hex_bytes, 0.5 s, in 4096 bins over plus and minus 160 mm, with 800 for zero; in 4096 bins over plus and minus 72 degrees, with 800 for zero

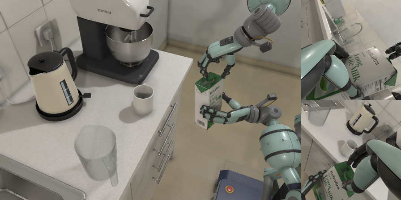R 212 548 655, 0 100 0, -99 0 14, 41, tips 15 19 124, 24 73 125, 7 76 125, -10 40 65. L 223 666 651, -78 -17 60, 61 0 80, 85, tips 15 3 125, 18 -98 126, 2 -95 127, -14 -96 123. Camera 761, 0 71 70, 100 0 0

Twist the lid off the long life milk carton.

7D87F17DB7FC7F9B72884800800800800800800800800800800800800800800800800800800454800800800800800800800800800800800800
